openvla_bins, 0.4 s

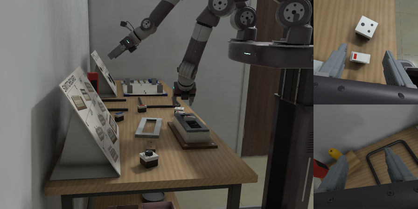R -212 -240 1364, -79 57 23, 12 -23 97, 68. L 119 -11 1305, -3 58 81, 100 0 3, 67. Base. Camera 398, 2 -97 -25

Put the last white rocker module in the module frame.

128 128 128 128 128 128 185 127 130 130 128 129 128 181 128 128 128
